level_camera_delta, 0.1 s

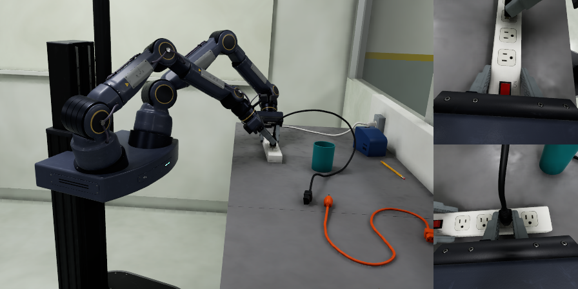R 226 469 1579, 71 70 1, 0 1 -100, 21. L 233 503 1702, -1 71 -71, -100 0 2, 52. Base. Camera 531, 1 30 95, 100 -4 0

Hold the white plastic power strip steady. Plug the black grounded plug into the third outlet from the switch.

R498516500499500503479 L500500500500499500490 B500500500
